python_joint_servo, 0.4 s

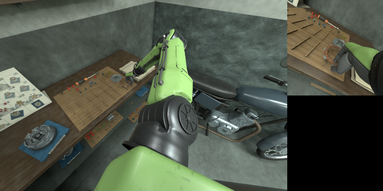R joints -53 101 82 5 118, 431 -559 55, 4 14 -99, 96 -26 0, 4, tips 15 32 124, 16 58 125, 6 44 65, -10 41 57. Torso joints 749. Base. Head -66 52. Camera 81 -69 647, 25 -56 -79, -91 -41 0
arm.servo_j([-0.920, 1.764, 1.427, 0.093, 2.063])
arm.gripper.move(0.004)
arm.move_thumb(0.015, 0.032, 0.124)
arm.move_index(0.016, 0.058, 0.125)
arm.move_middle(0.006, 0.044, 0.065)
arm.move_ring(-0.010, 0.041, 0.057)
torso.move(0.749)
base.move(0.000, 0.000, 0.000)
head.move(-1.153, 0.909)

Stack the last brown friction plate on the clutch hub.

arm.servo_j([-0.920, 1.764, 1.434, 0.083, 2.063])
arm.gripper.move(0.000)
arm.move_thumb(0.016, 0.046, 0.119)
arm.move_index(0.019, 0.043, 0.120)
arm.move_middle(0.006, 0.045, 0.063)
arm.move_ring(-0.010, 0.043, 0.056)
torso.move(0.797)
